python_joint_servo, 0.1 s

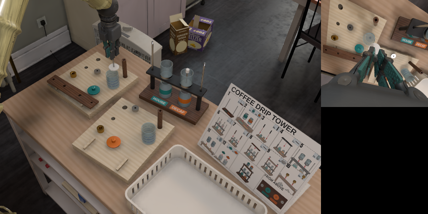R joints 133 0 -3 92 3 -41 9, 820 -247 1126, 0 0 -100, -23 -97 0, 11. Torso joints 816. Base. Camera -210 -840 2089, 63 22 -75, 35 -94 2
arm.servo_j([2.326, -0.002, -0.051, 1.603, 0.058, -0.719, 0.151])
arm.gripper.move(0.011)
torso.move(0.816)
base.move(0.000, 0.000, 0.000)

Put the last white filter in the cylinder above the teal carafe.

arm.servo_j([2.351, 0.064, -0.095, 1.586, 0.024, -0.761, 0.096])
arm.gripper.move(0.006)
base.move(0.000, 0.000, -0.001)
